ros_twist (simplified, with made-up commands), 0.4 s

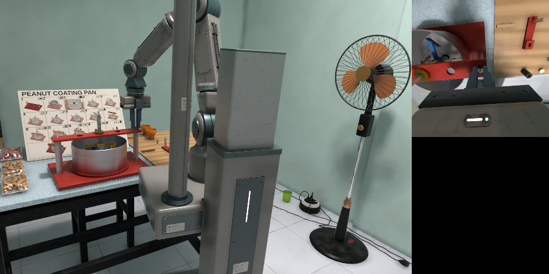R 390 198 169, 0 0 -100, 25 -97 0, 11. Base. Camera -785 360 489, 89 -36 -29, -35 -93 7

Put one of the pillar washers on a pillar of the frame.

twist: {linear: {x: 0.000, y: 0.000, z: -0.015}, angular: {x: 0.00, y: 0.00, z: 0.00}}
gripper: {position: 0.000}
cmd_vel: {linear: {x: 0.000, y: 0.000}, angular: {z: 0.000}}
